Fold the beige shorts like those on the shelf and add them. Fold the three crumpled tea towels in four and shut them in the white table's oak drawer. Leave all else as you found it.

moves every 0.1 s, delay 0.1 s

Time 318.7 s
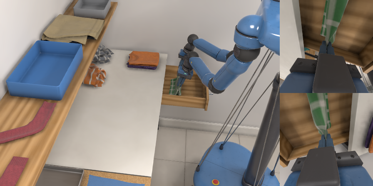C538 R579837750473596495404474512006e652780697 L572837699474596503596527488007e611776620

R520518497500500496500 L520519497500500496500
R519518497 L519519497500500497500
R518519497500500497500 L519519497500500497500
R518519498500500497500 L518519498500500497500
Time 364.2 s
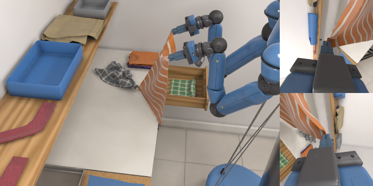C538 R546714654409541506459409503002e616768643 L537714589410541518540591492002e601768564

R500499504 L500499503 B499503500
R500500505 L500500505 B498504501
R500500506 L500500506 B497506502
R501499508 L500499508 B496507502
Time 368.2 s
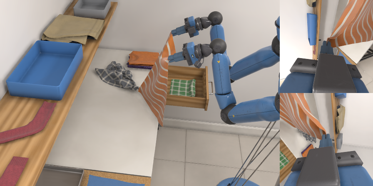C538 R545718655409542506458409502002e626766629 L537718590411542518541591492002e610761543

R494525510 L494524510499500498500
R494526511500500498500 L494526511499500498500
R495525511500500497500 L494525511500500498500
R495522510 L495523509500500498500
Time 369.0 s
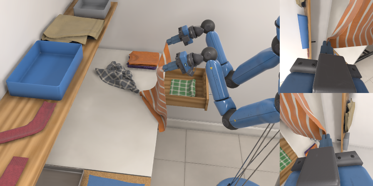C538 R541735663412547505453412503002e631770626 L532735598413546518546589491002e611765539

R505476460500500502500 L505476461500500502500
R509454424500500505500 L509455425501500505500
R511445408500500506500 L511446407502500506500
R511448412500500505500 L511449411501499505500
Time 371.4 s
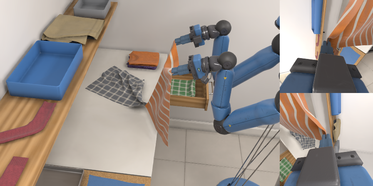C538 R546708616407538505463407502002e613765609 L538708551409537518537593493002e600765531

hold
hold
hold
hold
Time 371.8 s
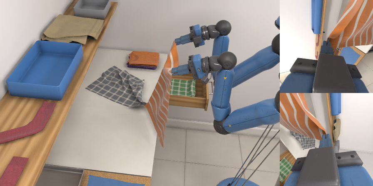C538 R546708616407538505463407502002e613765609 L538708551409537518537593493002e600765531

hold
hold
hold
hold
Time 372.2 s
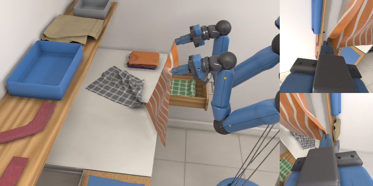C538 R546708616407538505463407502002e613765609 L538708551409537518537593493002e600765531

hold
hold
hold
hold
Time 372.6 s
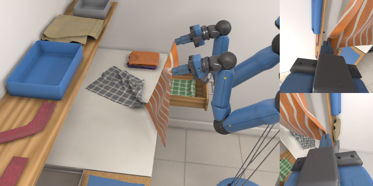C538 R546708616407538505463407502002e613765609 L538708551409537518537593493002e600765531

hold
R500507498 L500507497500500499500
R499516497500500499500 L499516494500500498500
R498524495500500497500 L497525491499500497500
R495530493500501496500 L495531488499500497500
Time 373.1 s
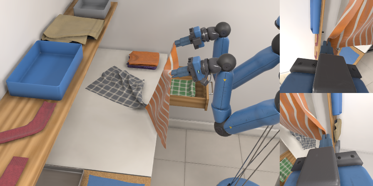C538 R546712615408539505461408503002e618769606 L537712549410539518538592493002e602769526

R492533493500501496500 L492533488499500496500
R490531494500500496500 L489531489499500495500
R487525496500500496500 L487525492500500495500
R484519498500500496500 L485519495500501496500
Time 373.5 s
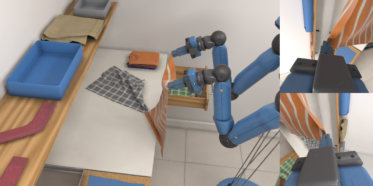C538 R542726612411545506455411503002e625774602 L533726544413545518544589491002e606775516

R478514499500500497500 L479513496499501497500
R472510499500500497500 L472510497499500497500
R467508500500500497500 L466508498499500497500
R463507501500500497500 L462507499500500497500
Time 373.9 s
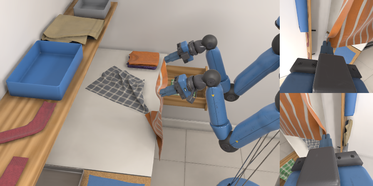C538 R533732612413549506451413503002e623773601 L524731543415549518548587490002e603774513

R462507501500500498500 L462507500500500498500
R463507501500500498500 L463508500499500498500
R465508502500500498500 L465508501499500498500
R467509503 L467509502500500498500
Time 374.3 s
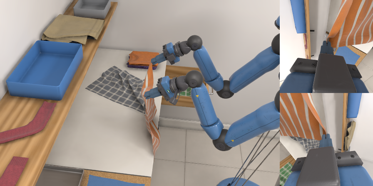C538 R517735612415553506447415503002e615768601 L507735543417553517552585489002e596771512

R468511503500500499500 L468511503
R468512502500500498500 L468511503500500499500
R467512502 L468512503499500498500
R468513503500500499500 L468513503
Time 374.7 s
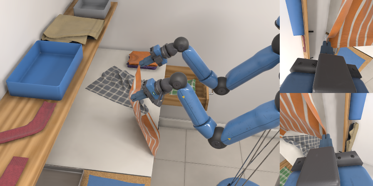C538 R500741614417555505445417503002e608761601 L491741544419556517555583489002e588766512

R469515503499500498500 L469515503500500499500
R470515502499500498500 L470516502500500498500
R470516502500500498500 L470516502499500498500
R470518502500500498500 L470518502499500497500
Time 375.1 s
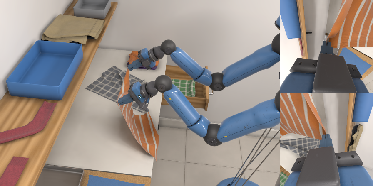C538 R486748615419558505442418504002e601754602 L477748545420558517557581489002e582761512

R470521502500500497500 L470520502500500497500
R472523502500500497500 L472522502500500498500
R476524501500501497500 L477524502499500498500
R481525501500501497500 L482526501499500497500
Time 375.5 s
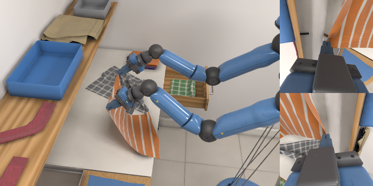C538 R473758616421561505439421504002e594745602 L464758546423562516560579488002e577755512

R486527500500500497500 L486527501499500497500
R489530500500500497500 L489530501499500496500
R492531500500500497500 L492531500499500497500
R494530499499500496500 L494530500500500497500
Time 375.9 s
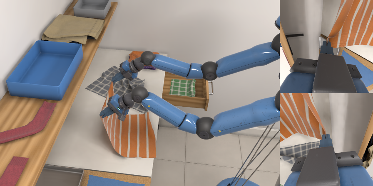C538 R467769616424565505436424504002e591740602 L458769547426565515564576487002e574753512

R497524499 L497524500500500497500
R499516499500500498500 L499516500
R500508500 L501508500
R501501500
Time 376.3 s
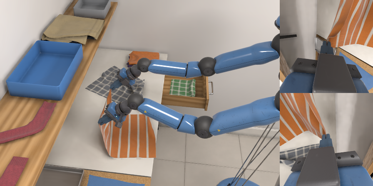C538 R465780615427568505432426504002e588734603 L456780547428568515567573487002e573752512

hold
hold
hold
R500500500
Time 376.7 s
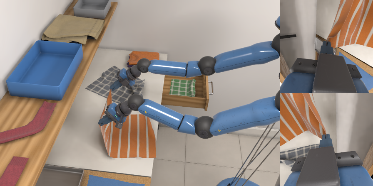C538 R466780616427568505432427504002e588733603 L457780547428568515567573487002e574752512

L500500501
L501500502
L501499502
hold
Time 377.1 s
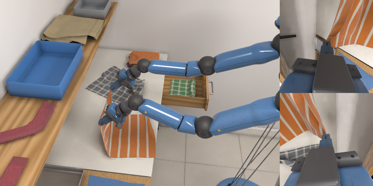C538 R466780616427568505432427504002e588733603 L457780547428568515567573487002e574752512

hold
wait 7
R504501500 L506501499500499499500
R509503501 L512503498500498499500
R515507502500500499500 L519506497499497499500
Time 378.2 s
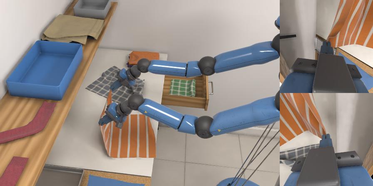C538 R466780615427568505432427504002e588734603 L457781547428568514567573487002e574753512

R519508503 L524508496499496499500
R521510503500500499500 L527511496499495499500
R523512503 L528512497500495499500
R523513502500499499500 L529513497500495499500
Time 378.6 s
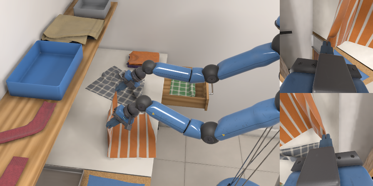C538 R473784616428569505431427504002e595747602 L467784545429569510569572490002e582761511

R522514502500498498500 L528514498
R522515502 L528516499500498499500
R522516501500498499500 L527517498500497499500
R522517501500498499500 L527517499
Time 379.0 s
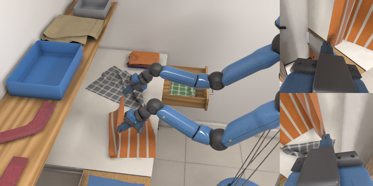C538 R485791617429570503430429503002e606760603 L481792544429570506570571494002e595771509

R522518502500498499500 L527517499500498499500
R522519502500498500500 L526518499500498499500
R522519501500498500500 L525519499
R523519501 L525520499500499500500
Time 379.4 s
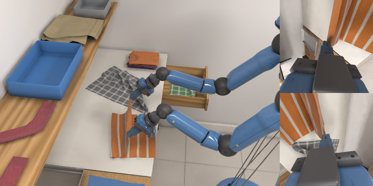C538 R493798618429571501429429501002e613766603 L491798544429571504571571496002e603776507

R523520502 L524520498
R523521502500499500500 L523521499500499500500
R523522502 L523522499
R523523501 L523522499499499499500
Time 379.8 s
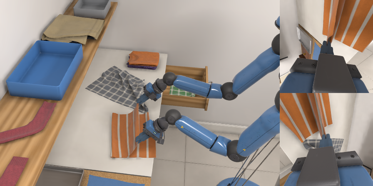C538 R504809618429571499429429500002e626774602 L503809543429571503571571497002e615781503

R522522501 L522523499
R520522501 L520524499500499500500
R520524501 L519525498
R518523501 L518524499
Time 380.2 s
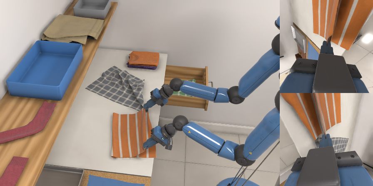C538 R513817618429571499429429500002e633778601 L512818543430571502571570498002e621783500

R516521501 L516522500
R512516501 L511518499
R508511501 L507513499
R504506500 L504507499
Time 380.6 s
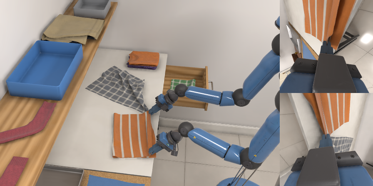C538 R520827618429570499430429500002e640781600 L519828543430571502571571498002e627785497

hold
hold
hold
R499499501500500500514 L499499500500499500514
hold
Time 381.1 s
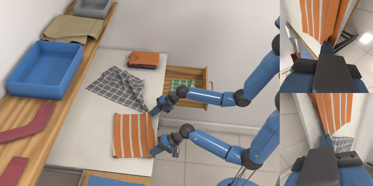C538 R521828618429571499429429500002e640781599 L520829543430571502571570498002e627785497

hold
hold
hold
hold
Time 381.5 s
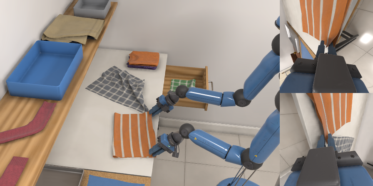C538 R521828619429570499429429500016e640781600 L519829543430571502571570498016e627785497

hold
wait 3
R501500502
R501500503
R500500502
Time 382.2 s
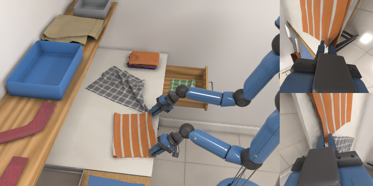C538 R521828619429571499429429500016e640781600 L519829543430571502571570498016e627785498

hold
R500500500
hold
R502498500 L502498500
R506495500 L506495499
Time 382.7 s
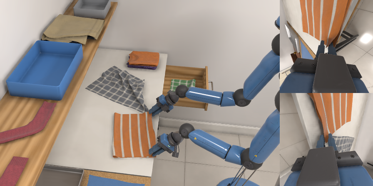C538 R521828619429571499429429500016e640781600 L519829543430571502571570498016e627785497

R511490500 L510490499
R514485500 L514486500500501500500
R514482503501500499507 L515482503500503500500
R512481509501500498500 L513480508500505500500
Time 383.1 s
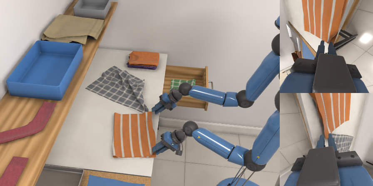C538 R526822620430571500429430499016e645783599 L525823543430571503571570497016e631786495

R510482516500500497512 L510481512500507500500
R507483521500500497500 L508482517500507500500
R505485522500500498500 L506484519500506500500
R504489519500500498500 L503488516500505500500
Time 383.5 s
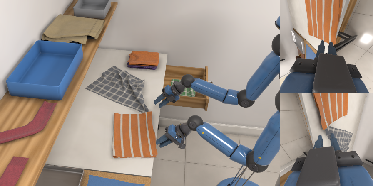C538 R530815627432573500427432499028e645783600 L529816549430571509570570491016e632786495

R502493513 L501492511500503500500
R500496506
R500499501500500500503 L500499501
R500500500
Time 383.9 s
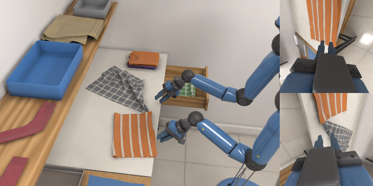C538 R530813631433574500426433499028e644782602 L529813553431571512570570488016e631785496

hold
hold
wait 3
R500500498 L501500498 B501500499
R500500496500499500500 L503500496 B502501496
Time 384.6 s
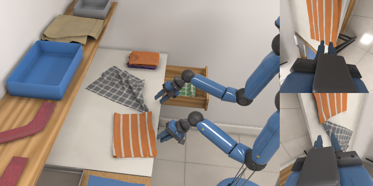C538 R530813631433574500426433499031e644782602 L529813553431571512570570488016e631786496

R500500495 L504500495500499500500 B504502494
R500500493500498500500 L504500493500498500500 B505502492
R500500491500498500500 L505500491500498500500 B506502491
R500499490500498500500 L506500490500498500500 B507503489
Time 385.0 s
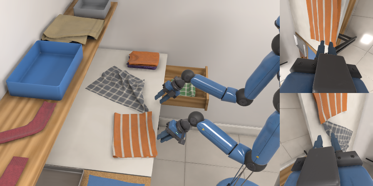C538 R531813631433574500426433499031e643782602 L529813553431571512570570488016e630786495

R501499488500497500500 L507500489500497500500 B508504487
R501500486500497500500 L508500487500497500500 B509504485
R500500485500497500500 L509499485500497500500 B510504483
R500500484500496500500 L510500484499496500500 B511505482
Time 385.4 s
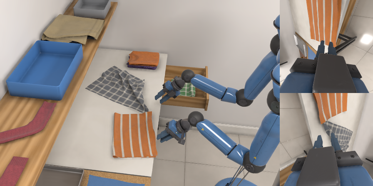C538 R531813631433574500426433499031e643783601 L529813553431571512570570488016e628786493

R501500483499496500500 L511500483499496500500 B512505481
R501500482499496500500 L512500482500496500500 B513505480
R500499482500496500500 L512500481500496500500 B513506479
R500500481500496500500 L512500481500495500500 B514506478
